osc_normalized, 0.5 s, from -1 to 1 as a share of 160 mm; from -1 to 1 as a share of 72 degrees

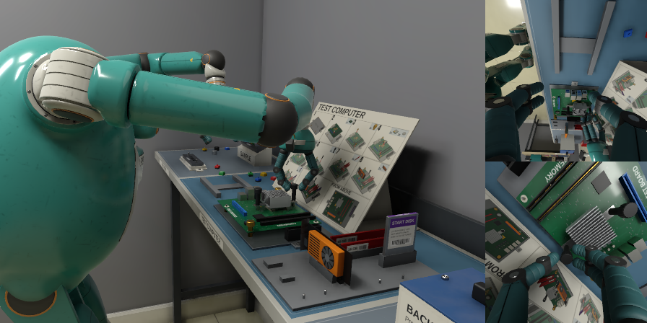R 526 -74 927, 0 0 -100, -79 62 0, 19, tips 0 -19 145, 12 17 146, -12 17 146. L 407 166 1013, 0 -38 -93, 100 0 0, 68, tips 0 43 145, 12 -42 147, -12 -42 147. Base. Camera 45 -966 1223, 35 91 -23, 94 -35 2

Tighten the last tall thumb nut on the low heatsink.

[0.005, 0.017, 0.002, 0.002, 0.007, 0.800, 0.66, 0.000, -0.007, 0.002, 0.000, 0.006, 0.000, 0.000, 0.006, 0.006, 0.000, 0.000, 0.000, 0.000, 0.000, 0.000, -0.08, 0.000, 0.000, 0.000, 0.000, 0.000, 0.000, 0.000, 0.000, 0.000, 0.000, 0.000, 0.000]
